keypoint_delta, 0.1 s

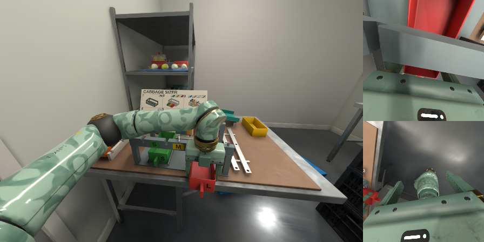R 426 165 36, 0 100 0, 57 0 -82, 110. L 69 337 293, -1 100 -1, 99 0 -16, 82. Base. Head 25 25. Camera 397, 0 42 91, 100 0 0

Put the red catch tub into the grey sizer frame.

R500500500500500501500500501 L502501510496499502506500500 B500500500
